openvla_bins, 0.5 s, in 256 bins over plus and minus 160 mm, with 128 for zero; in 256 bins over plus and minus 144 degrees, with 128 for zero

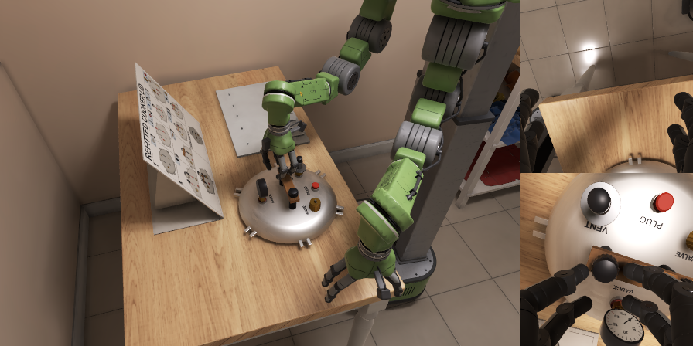R 56 -14 1175, 3 69 72, 56 58 -59, 32, tips 18 -24 147, 18 24 146, -18 23 146, -18 -23 146. L 219 246 856, 3 69 72, -100 7 -3, 126, tips 18 74 147, 18 -74 147, -18 -74 147, -18 74 147. Base. Camera 1730, -3 -70 -72

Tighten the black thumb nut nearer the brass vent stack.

141 131 124 126 90 89 66 128 128 128 128 128 128 128 128 128 128 128 128 128 128 128 128 128 128 255 128 128 128 128 128 128 128 128 128 128 128 128 128 128 128
